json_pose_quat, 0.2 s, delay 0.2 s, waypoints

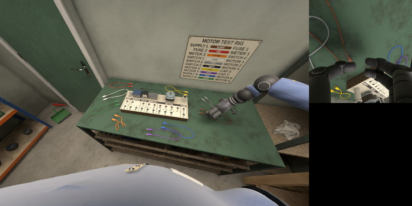R 626 -317 81, 0 42 -91, -82 51 24, 20, tips 0 -22 158, 15 20 160, -15 20 160. Base. Camera 130 6 755, 60 12 -79, 19 -98 -1
{"arm": {"position": [0.626, -0.317, 0.081], "rotation": [0.099, -0.455, 0.864, 0.190], "gripper": 0.020, "thumb": [0.000, -0.022, 0.158], "index": [0.015, 0.020, 0.160], "middle": [-0.015, 0.020, 0.160]}, "base": [0.000, 0.000, 0.000]}

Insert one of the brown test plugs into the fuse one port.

{"arm": {"position": [0.635, -0.289, 0.076], "rotation": [0.090, -0.511, 0.839, 0.162], "thumb": [0.000, -0.021, 0.158], "index": [0.015, 0.021, 0.160], "middle": [-0.015, 0.021, 0.160]}}
